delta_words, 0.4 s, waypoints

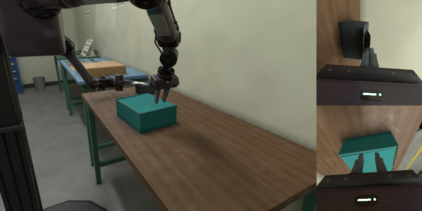R 8 290 914, -16 94 30, -88 0 -48, 28. L -191 351 1518, 89 9 45, 8 -100 4, 0. Base. Camera 446, 0 33 94, 100 0 0

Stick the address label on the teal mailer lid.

R right 0 L left 30 up 58 near 64 tipaway 0 open 2 B500500500
